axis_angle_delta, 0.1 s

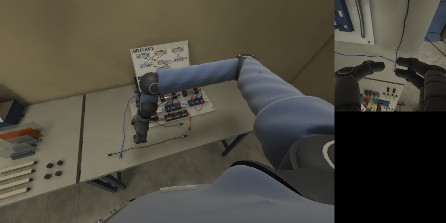R 522 36 140, 12 33 -94, -99 0 -13, 25, tips 0 -24 159, 15 23 160, -15 23 160. Base. Head -16 53. Camera 128 -26 829, 57 -17 -80, -28 -96 0

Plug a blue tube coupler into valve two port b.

position: -0.9 2.9 -0.8; rotation: -0.30 -0.06 0.95 18.6; gripper: 2.5; thumb: 0.0 0.0 0.0; index: 0.0 0.1 0.0; middle: 0.0 0.0 0.0
base: 0.0 0.0 0.0
head: 0.1 0.0
